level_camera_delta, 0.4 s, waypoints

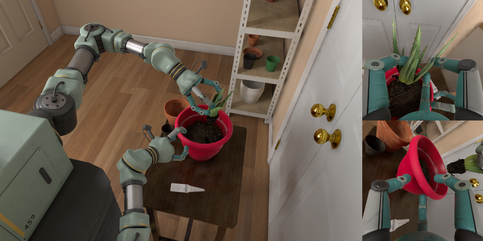R -5 746 599, 60 38 71, 79 -41 -45, 56, tips 0 -36 147, 31 18 147, -31 18 147. L 106 603 630, 71 46 -53, -16 -64 -75, 45, tips 0 27 139, 30 -19 137, -28 -5 143. Camera 1564, 0 73 68, 100 0 0

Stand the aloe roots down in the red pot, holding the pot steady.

R504504506500500500500t500499500i500500500m500500500 L500508500495496509486t500491495i478516488m518499494
